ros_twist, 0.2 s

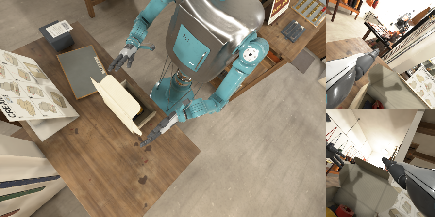R 496 -84 182, 64 48 -60, 64 12 76, 29, tips 55 104 74, 27 143 97, 4 153 102. L 571 133 190, 47 -86 -17, -81 -50 30, 29, tips 55 -104 74, 27 -143 97, 4 -153 102. Base. Camera 716 245 822, -35 -14 -93, -71 68 16

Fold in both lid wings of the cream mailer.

right_twist: {linear: {x: 0.011, y: -0.095, z: 0.008}, angular: {x: 0.60, y: 0.39, z: -0.14}}
right_gripper: {position: 0.029}
right_thumb: {thumb_x: 0.000, thumb_y: 0.000, thumb_z: 0.000}
right_index: {index_x: 0.000, index_y: 0.000, index_z: 0.000}
right_middle: {middle_x: 0.000, middle_y: 0.000, middle_z: 0.000}
left_twist: {linear: {x: 0.024, y: -0.049, z: -0.002}, angular: {x: 0.00, y: 0.00, z: 0.00}}
left_gripper: {position: 0.029}
left_thumb: {thumb_x: 0.000, thumb_y: 0.000, thumb_z: 0.000}
left_index: {index_x: 0.000, index_y: 0.000, index_z: 0.000}
left_middle: {middle_x: 0.000, middle_y: 0.000, middle_z: 0.000}
cmd_vel: {linear: {x: 0.000, y: 0.000}, angular: {z: 0.00}}
